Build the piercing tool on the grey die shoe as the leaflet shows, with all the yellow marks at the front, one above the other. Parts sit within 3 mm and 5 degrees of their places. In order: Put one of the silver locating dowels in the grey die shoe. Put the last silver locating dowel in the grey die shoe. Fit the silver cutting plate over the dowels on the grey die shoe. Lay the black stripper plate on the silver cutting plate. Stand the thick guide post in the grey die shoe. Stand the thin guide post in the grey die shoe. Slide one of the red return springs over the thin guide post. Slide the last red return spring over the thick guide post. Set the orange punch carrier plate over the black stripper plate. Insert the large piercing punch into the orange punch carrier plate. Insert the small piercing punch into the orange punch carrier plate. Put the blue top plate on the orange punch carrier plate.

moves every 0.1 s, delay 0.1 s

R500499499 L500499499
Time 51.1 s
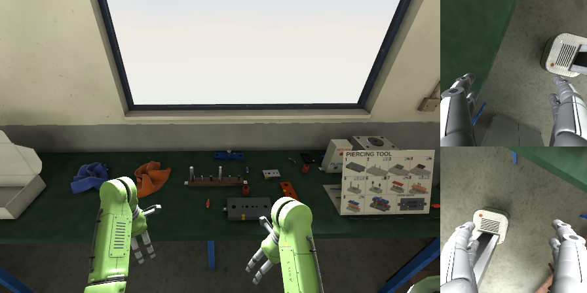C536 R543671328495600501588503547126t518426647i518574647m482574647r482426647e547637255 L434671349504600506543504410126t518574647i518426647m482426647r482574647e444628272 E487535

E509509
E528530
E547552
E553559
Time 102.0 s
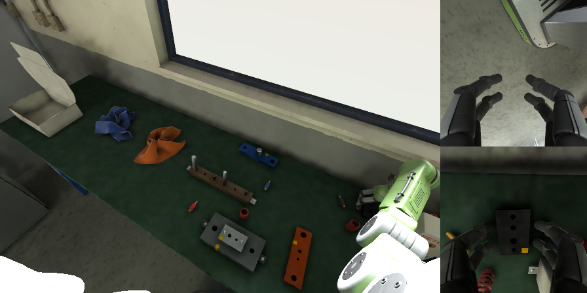C550 R652695333499600500589500454071t519457647i518543646m482544646r482457647e595621282 L410768217500595469578480440039t518528647i518472646m482472646r482528647e456648243 E500550

hold
Rt500503500i500497500m500497500r500503500
Rt500508500i500491500m500491500r500508500
Rt500512500i500488500m500488500r500512500
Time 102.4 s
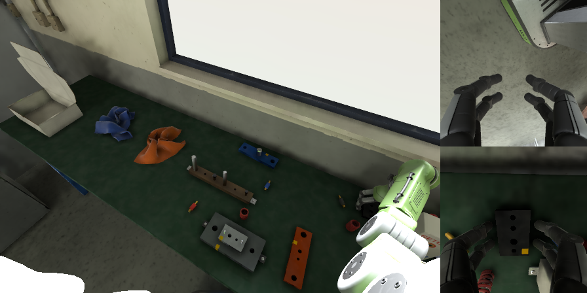C550 R652696333500600500589500454069t519458647i518543646m482543646r482457646e595621282 L410768217500595469578480440039t518528647i518472646m482472646r482528647e456648243 E500550

Rt500506499r500509499
Rt500522494i500468491m500468491r500533491
Rt500538484i500448474m500448474r500552474
Rt500548474i500438458m500438458r500562458
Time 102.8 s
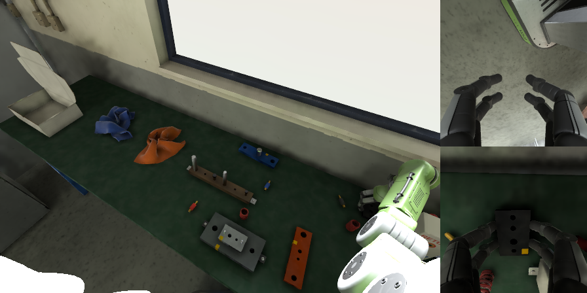C550 R652696333500600500589500454050t519467646i518533646m482533646r482467646e595621282 L410768217500595469578480440039t518528647i518472646m482472646r482528647e456648243 E500550

Rt500545477i500441463m500441463r500559463
Rt500541480i500444467m500444467r500556467
Rt500538483i500446471m500446471r500552472
Rt500536485i500448473m500448473r500550474
Rt500535486i500449475m500449475r500549476
Ri500450475m500450475r500548476
Rt499534486i500451476m500451476r500548477
R499499498
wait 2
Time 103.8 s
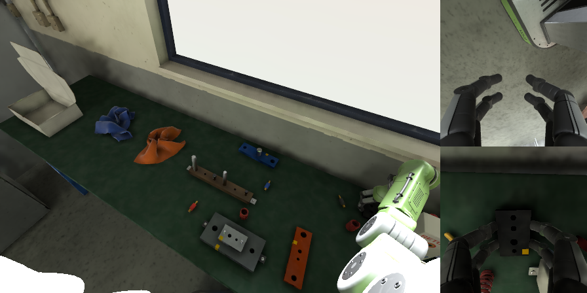C550 R652696332500600500589500454049t518468645i518533645m482533646r482468646e595621282 L410768217500595469578480440039t518528647i518472646m482472646r482528647e456648243 E500550

R497492499500499499500
R493486500501498498500
R484484503502494494500t501534487r500547477
R474485503501490490500
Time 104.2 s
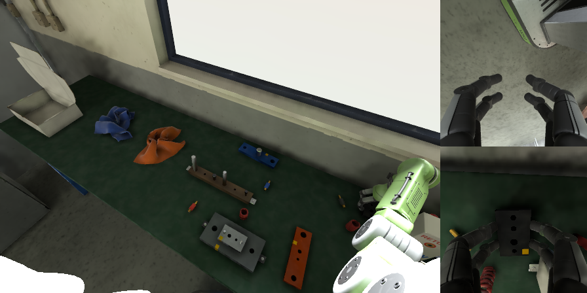C550 R650693333502600501590498456049t518468645i518533646m482533646r482468646e593623280 L410768216500595469578480440039t518528647i518472646m482472646r482528647e456648243 E500550

R467486504501488488500
R465487505502488487500e463523482
R465489504502487487500e464522481
R466488504502486487500e467518480
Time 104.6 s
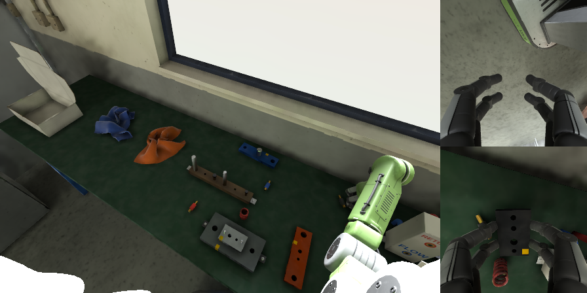C550 R637687335521598505594482472049t519468645i518533646m482533646r482468646e578632273 L410768216500595469578480440039t518528647i518472646m482472646r482528647e457647243 E500550

R468488505502486488500e471513481
R469490506501486489500e475511482
R471491508500485490500 Le497498499
R474492509500483492500
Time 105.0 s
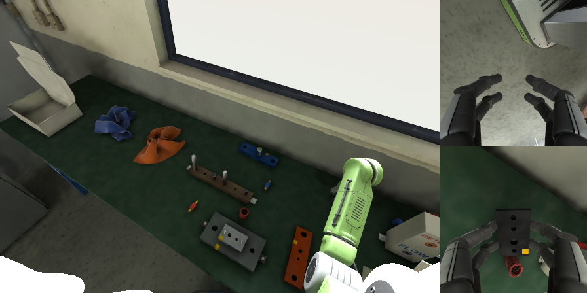C550 R624683338536592513593465492049t519468645i518533646m482533646r482468646e564638265 L410767217500595469578480440039t518528647i518472646m482472646r482528647e457648243 E500550

R479493510499482495500
R483495511498482497500
R489495513498482499500
R492498512497481501500
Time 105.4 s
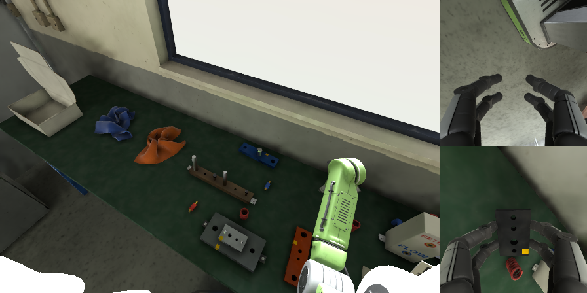C550 R616681343538590521589458518049t519468645i518533646m482533646r482468646e560640261 L410768217500595469578480440039t518528647i518472646m482472646r482528647e457648243 E500550

R496498513496482502500
R498498513495483503500
R500498513495483504500
R502499513494482505500
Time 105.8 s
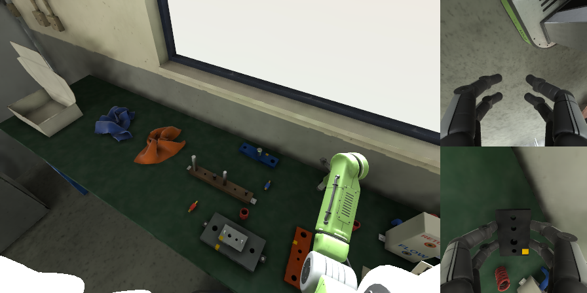C550 R614682350529593524582463544049t519468645i518533646m482533646r482468646e562639265 L410768217500595469578480440039t518528647i518472646m482472646r482528647e457648243 E500550

R503499514494483505500
R503499514494483505500
R502499513494483505500
R501499512495483504500
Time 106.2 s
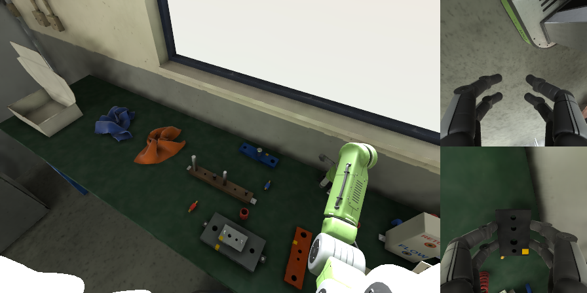C550 R615682356515597521570475567049t519468645i518533646m482533646r482468646e568634274 L410768216500595469578480440039t518528647i518472646m482472646r482528647e456648243 E500550

R499499511495483503500
R498498510496482502500
R496498508496482501500
R494499505497482499500
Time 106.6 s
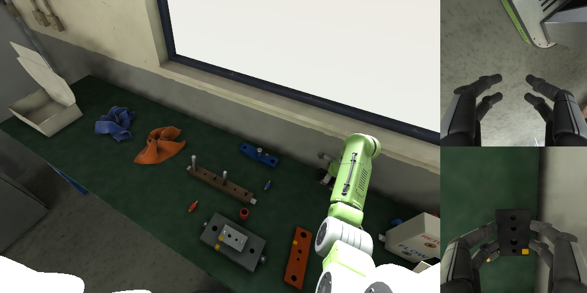C550 R614683361506599516550483585049t519468645i518533646m482533646r482468646e573629282 L410768216500595469578480440039t518528647i518472646m482472646r482528647e456648243 E500550

R492498504498482497500
R491498501499482497500
R489498499500482496500
R487498497501482494500e490512493 Le500499500
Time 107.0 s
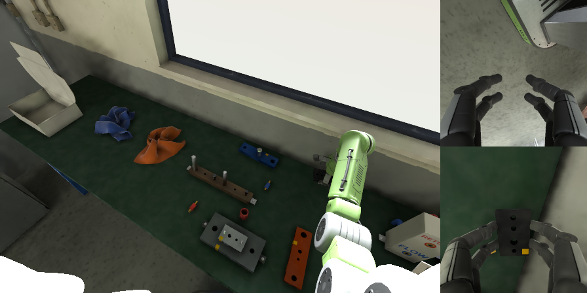C550 R611684362505599515524485596049t519468645i518533646m482533646r482468646e573628285 L410768216500595469578480440039t518528647i518472646m482472646r482528647e456648242 E500550

R487497495502483493500
R487497493502483493500
R488496493501482493500
R490495492501483494500
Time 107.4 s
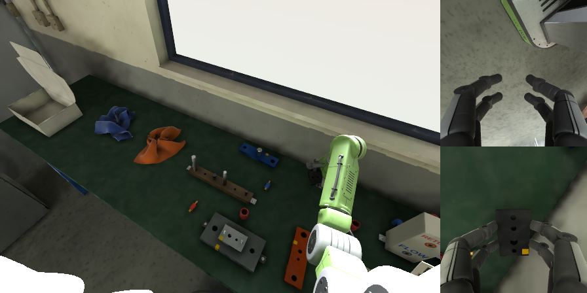C550 R606683361511598519496481598049t519468645i518533646m482533646r482468646e568633280 L410768216500595469578480440039t518528647i518472646m482472646r482528647e456647243 E500550

R493494492501483495500t499533488r501547478
R496494491500482496500
R500492490498482497500
R503491489497482497500
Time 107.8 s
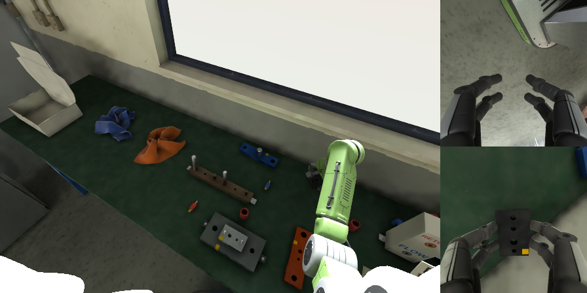C550 R604681358513597523469482593049t518468646i518533646m482533646r482468646e565636275 L410768216500595469578480440039t518528647i518472646m482472646r482528647e456647243 E500550

R506490489497482497500
R508489489496481498500
R511487489495482499500
R513486488495483500500
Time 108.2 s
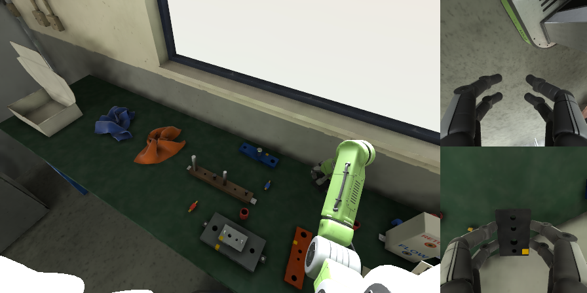C550 R607678353510597520443489581049t518468646i518533646m482533646r482468646e566636273 L410768216500595469578480440039t518528647i518472646m482472646r482528647e456647243 E500550

R514486488494483500500
R513487488493482500500
R510487489494482500500
R506488489494483500500
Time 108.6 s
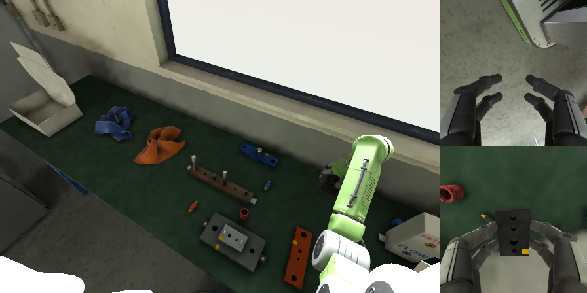C550 R612673348505599514423495564049t518468646i518533646m482533646r482468646e571633276 L410768216500595469578480440039t518528647i518472646m482472646r482528647e456647243 E500550

R498489490494482500500
R489491491495483501500
R472498494496485502500
R457503497498488502500
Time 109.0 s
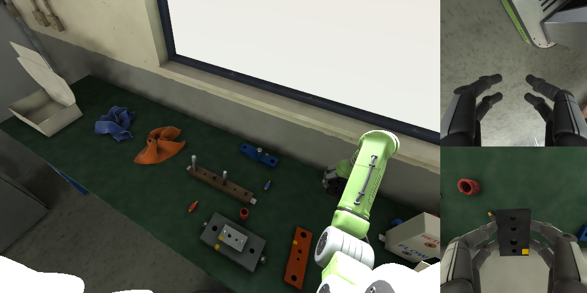C550 R610670344501600507410498543049t518468646i518533646m482533646r482468646e572631277 L410768216500595469578480440039t518528647i518472646m482472646r482528647e456647243 E500550

R449506500500493503500
R446508502501496503500e480511491 Le500499500
R446510504501497503500
R447510504501497503500
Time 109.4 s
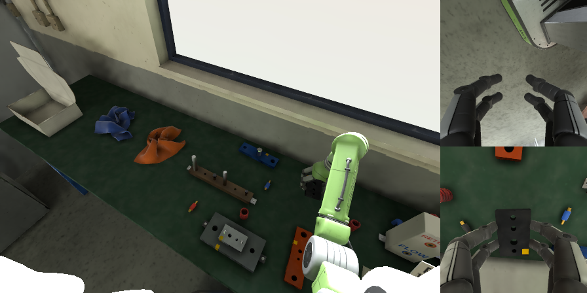C550 R588673345497600507406495532049t518468646i518533646m482533646r482468646e564634273 L410768217500595469578480440039t518528647i518472646m482472646r482528647e456647243 E500550

R447509502502496503500
R446509500502494503500
R448507495501490503500
R451504491502485502500
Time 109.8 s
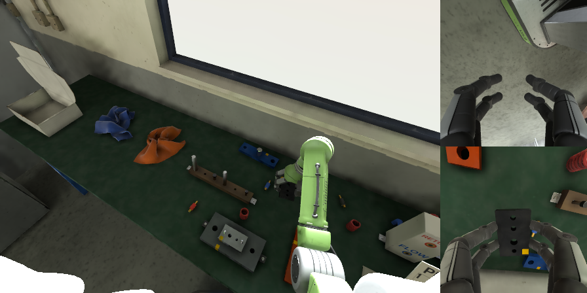C550 R565678346493599508403492525049t518468646i518533646m482533646r482468646e557637269 L410768216500595469578480440039t518528647i518472646m482472646r482528647e456647243 E500550

R459502488502483501500
R467501486501482500500
R473499485501481500500
R476498485502481499500
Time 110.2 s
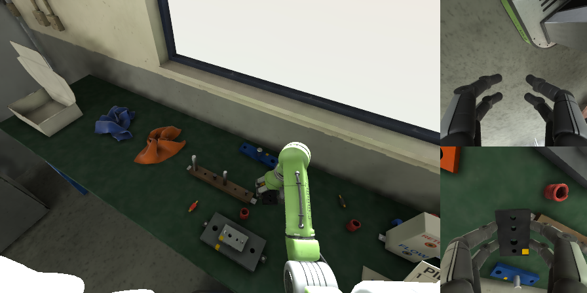C550 R548679341491599508400491499049t518468646i518533646m482533646r482468646e552639263 L411768217500595469578480440039t518528647i518472646m482472646r482528647e457647243 E500550

R479497484502481499500
R481497483501481499500
R482496484501482499500
R482496484501482499500
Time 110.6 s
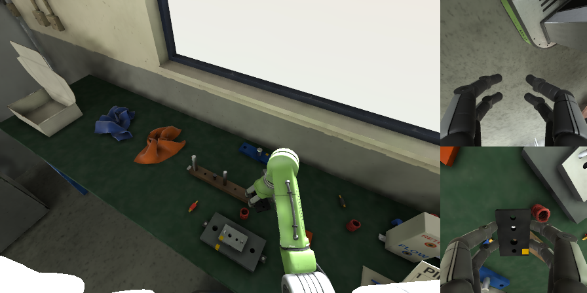C550 R539679335491599508405494470049t518468646i518533646m482533646r482468646e550640257 L411768217500595469578480440039t518528647i518472646m482472646r482528647e457647243 E500550

R482496484501481499500
R483497484501481498500
R483497484502481498500
R483497485501483499500
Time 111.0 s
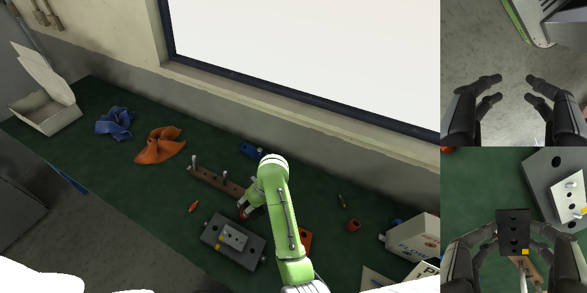C550 R531678328492599507417497445049t518468646i518533646m482533646r482468646e550641253 L411768217500595469578480440039t518528647i518472646m482472646r482528647e457647243 E500550

R489497490500490500500
R497498496500496500500
hold
hold
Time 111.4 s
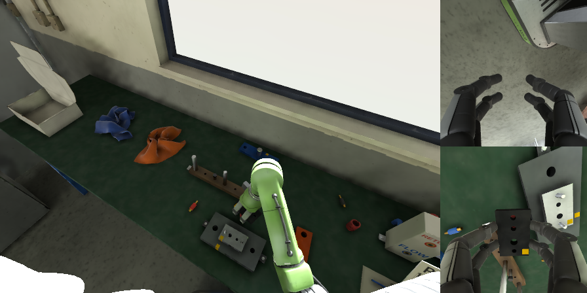C550 R527678325492599507425498434049t518468646i518533646m482533646r482468646e550641250 L411768217500595469578480440039t518528647i518472646m482472646r482528647e457647243 E500550

hold
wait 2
R501499499
hold
hold
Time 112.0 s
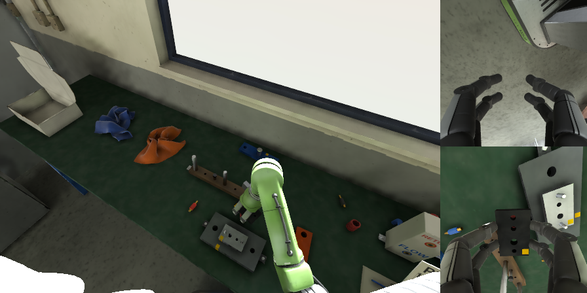C550 R527678325491599507425498434049t518468646i518533646m482533646r482468646e549641250 L411768217500595469578480440039t518528647i518472646m482472646r482528647e457647243 E500550

hold
R493497493500492499500
R485497486500485498500
R482497484499482496500
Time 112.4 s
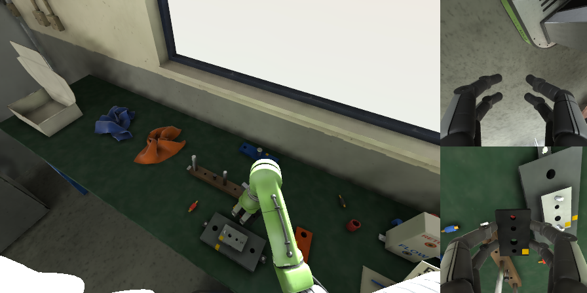C550 R525677323492599506430499428049t518468646i518533646m482533646r482468646e549641250 L410768217500595469578480440039t518528647i518472646m482472646r482528647e457647243 E500550

R483497484497483494500
R486498487496487495500
R490499491497492496500
R495498495498496498500
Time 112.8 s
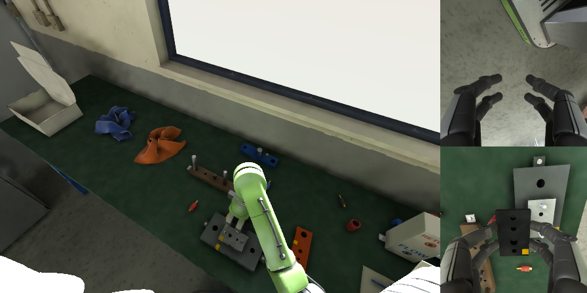C550 R519677317499600501447500415049t518468646i518533646m482533646r482468646e548640250 L411768217500595469578480440039t518528647i518472646m482472646r482528647e457647243 E500550

R499498498
hold
hold
R498500491
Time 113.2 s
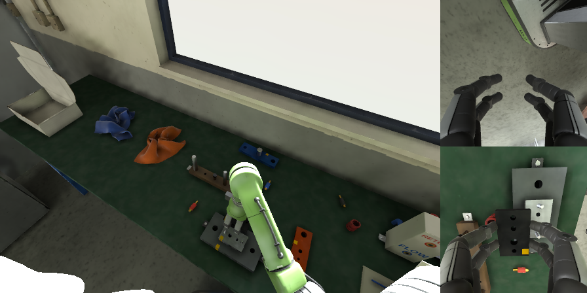C550 R518677317500600500449500414049t518468646i518533646m482533646r482468646e548639250 L411768217500595469578480440039t518528647i518472646m482472646r482528647e457647243 E500550

R495501481e506498485
R493502475e508496481
R493502474e509494481 Le501501500
R494503478
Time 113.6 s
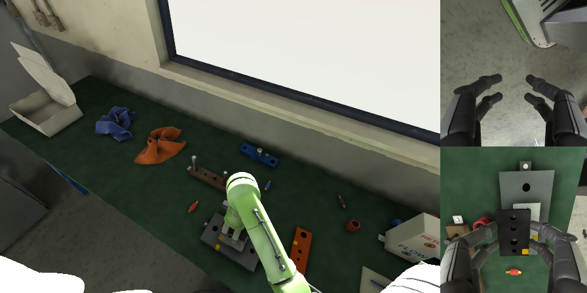C550 R516679309500600500449500414049t518468646i518533646m482533646r482468646e550639245 L411769217500595469578480440039t518528647i518472646m482472646r482528647e456647243 E500550

R496504485
R498504493
R500505498499500501500
R500505500
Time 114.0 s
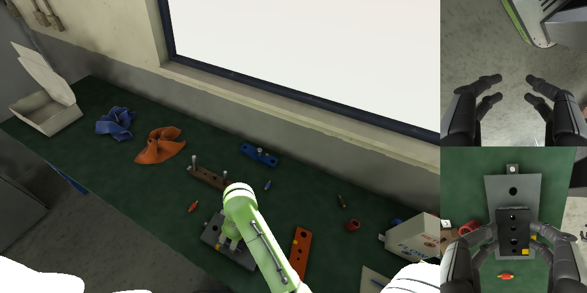C550 R514681304500600500449500414049t518468646i518533646m482533646r482468646e553639240 L411768217500595469578480440039t518528647i518472646m482472646r482528647e457647243 E500550

R500504500
R501504499
hold
hold
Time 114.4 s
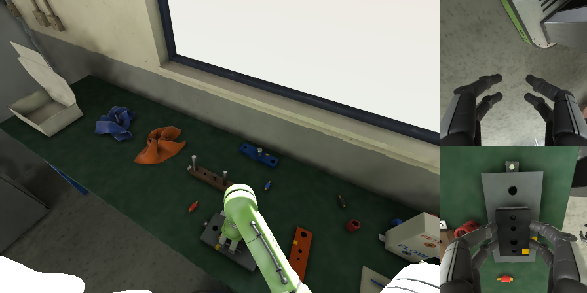C550 R514683304499600499449499414049t518468646i518533646m482533646r482468646e553639240 L411768217500595469578480440039t518528647i518472646m482472646r482528647e457647243 E500550

hold
R500501499
R500504499
R500505499
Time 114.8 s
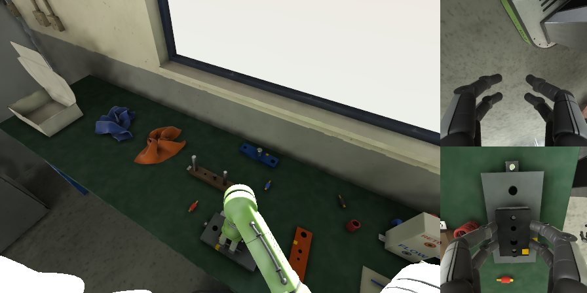C550 R514684304499600499449499414049t518468646i518533646m482533646r482468646e553639240 L411768217500595469578480440039t518528647i518472646m482472646r482528647e457647243 E500550

R501505499t500525493i499462485m499461485r499537486
Rt500509498i500486497m500486497r500514497
Rt500499500i500500501m500500501r500500501
Rt500499500i500501500m500501500r500499500
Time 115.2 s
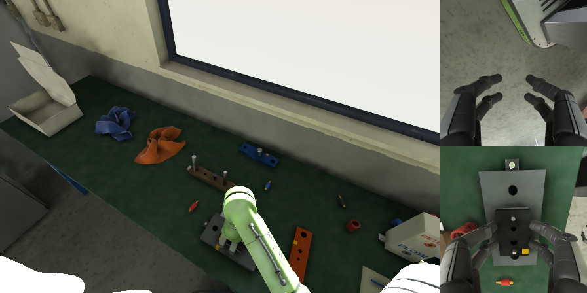C550 R514685304499600500449499414050t518467646i518533646m482533646r482467646e553640240 L411768217500595469578480440039t518528647i518472646m482472646r482528647e457648243 E500550

Rt500499500i500501500m500501500r500499500
Rt500498500i500502500m500501500r500499500
Rt500495500i500505500m500505500r500495500
Rt500491500i500509500m500509500r500491500
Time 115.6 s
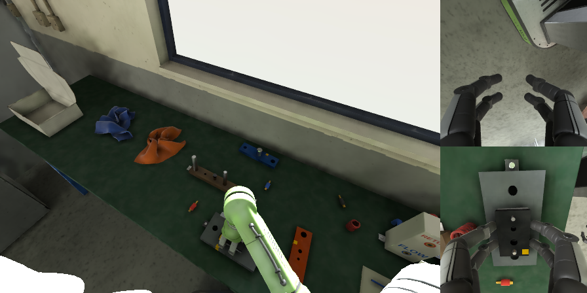C550 R514686303499600499449499414056t518464646i518536646m482536646r482465646e553640240 L411768217500595469578480440039t518528647i518472646m482472646r482528647e457647243 E500550

R500500500t500494500i500507500m500508500r500492500
Rm500504500r500495500
R500498500500501500500t500504500i500496500m500496500r500504500
R500491501500503499500t500510500i500490500m500489500r500511500
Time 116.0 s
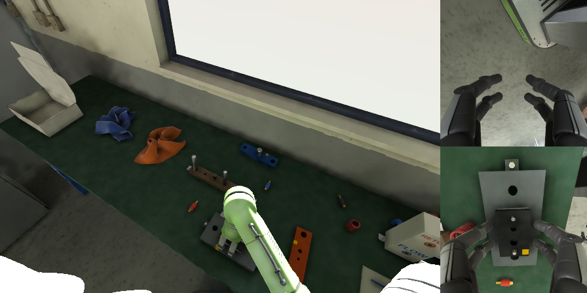C550 R514686304499600499449499414069t518457646i518543646m482543646r482457646e553640240 L411768217500595469578480440039t518528647i518472646m482472646r482528647e457647243 E500550

R499484502500505499500t500512500i500488500m500488500r500512500
R498484505499510499500t500512500i500488500m500488500r500512500
R497489507497516498500t500511500i500488500m500488500r500511500
R496491509497519497500t500511498i500483496m500483496r500517496
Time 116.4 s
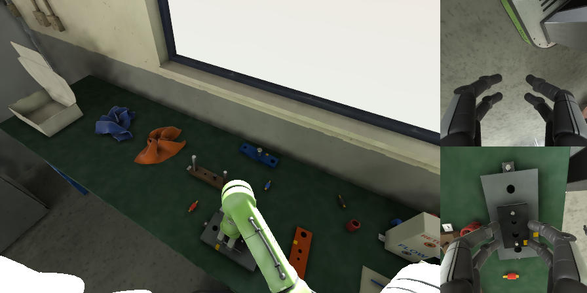C550 R513680305501600498439499420044t518471646i518531646m482531646r482470646e552638242 L411768217500595469578480440039t518528647i518472646m482472646r482528647e457648243 E500550

R495490509497519497500t500500501i500499500m500499500r500501500e492481513 Le500501500
R496490508497518498500t500500501i500499500m500499500r500501500e493479512 Le500501500
R496491508498518498500t500516495i500478492m500478492r500522492e493480512 Le500501500
R496492509498519498500t500501500i500500501m500500501r500500501e493482512 Le500501500
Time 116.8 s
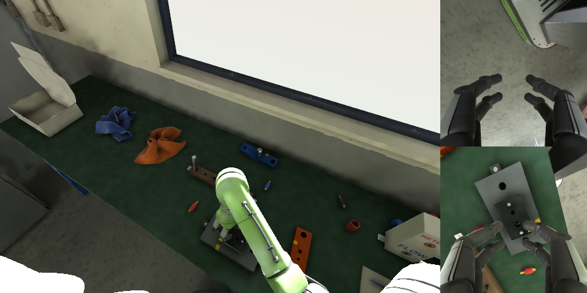C550 R511676309503600493420498441032t518475646i518524646m482524646r482476646e548631248 L411769217500595469578480440039t518528647i518472646m482472646r482528647e457648243 E500550

R495492509498519498500t500510497i500487496m500487496r500513496
R495493510497518498500t500491503i500513504m500513504r500487504
R495495511497518499500i500509503r500491503
R495497512497519499500
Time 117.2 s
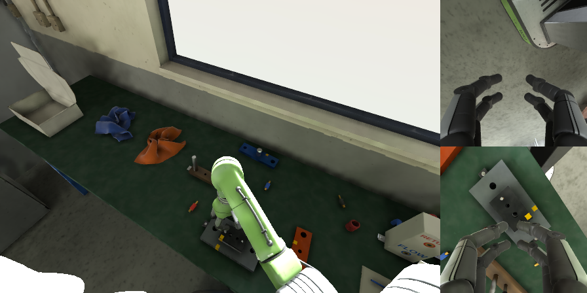C550 R509674313504599487406500466018t518482645i518516644m482516644r482484644e545624254 L411769217500595469578480440039t518528647i518472646m482472646r482528647e457648243 E500550

R495498511497519500500
R495498511497518500500
R495499512497518500500
R495499512497519501500
